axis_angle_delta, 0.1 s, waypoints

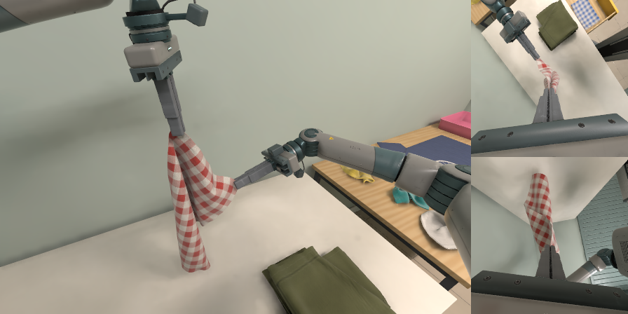R 593 -94 1149, -27 92 -28, -93 -18 31, 2. L 562 42 1347, 3 -9 -100, -98 19 -4, 2. Base. Head -9 34. Camera 144 -15 1549, 82 -13 -56, -16 -99 0

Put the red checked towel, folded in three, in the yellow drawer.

right position: 1.0 -6.2 7.0; rotation: -0.67 -0.70 0.26 25.7; gripper: 0.0
left position: -1.1 0.8 -1.0; rotation: -0.31 0.06 0.95 20.5; gripper: 0.0
base: 0.0 0.0 0.0
head: 0.0 0.2
